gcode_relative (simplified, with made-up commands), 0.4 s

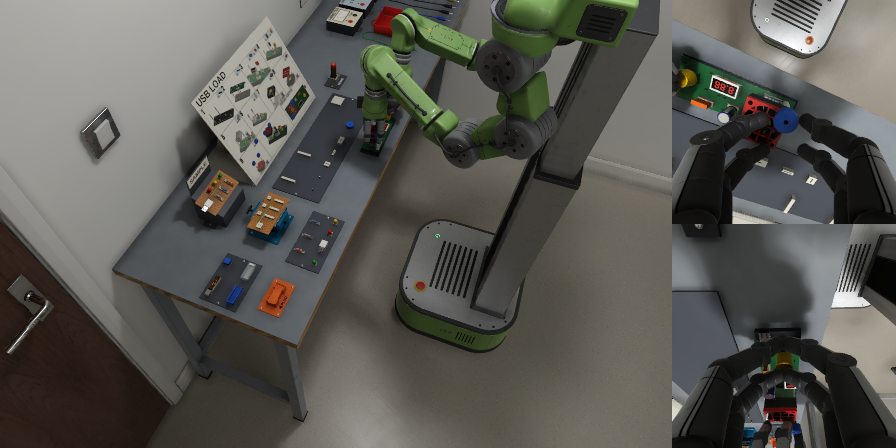R 387 -74 904, 1 36 -93, -100 0 -1, 0, tips 18 -7 146, 18 6 146, -18 5 145, -18 -8 145. L 393 78 932, 0 0 -100, -36 93 0, 30, tips 18 22 147, 18 -23 147, -18 -23 147, -18 23 147. Base. Camera 87 1127 1997, 22 -54 -81, -93 -37 -1

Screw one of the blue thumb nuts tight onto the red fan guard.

T2 G91 G1 X-0.4 Y1.7 Z-0.6 A0.0 B0.0 C5.9 S6.6
T2 M100 (thumb) 0.0 -3.2 0.1
T2 M100 (index) 0.0 6.7 -1.0
T2 M100 (middle) 0.0 6.0 -1.0
T2 M100 (ring) 0.0 -6.6 -1.0
